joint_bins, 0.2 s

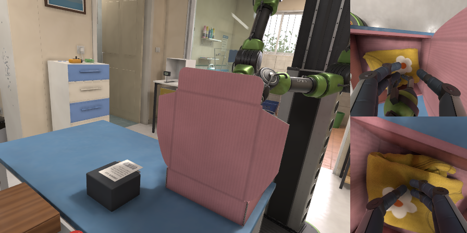R joints -14 22 46 29 -26 135, 627 -69 790, 12 -1 -99, -81 -58 -9, 5, tips 0 -12 146, 12 10 147, -12 10 147. L joints -28 11 80 -39 -50 -129, 606 31 918, 24 5 -97, 96 15 25, 32, tips 0 25 145, 12 -23 146, -12 -24 146. Torso joints 767. Base. Camera 1191 339 1188, -68 -68 -28, -73 68 8

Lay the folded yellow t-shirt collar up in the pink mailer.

128 129 126 129 129 127 12 128 128 128 128 128 128 128 128 128 128 128 128 128 128 128 64 128 128 128 128 128 128 128 128 128 128 128 128 128
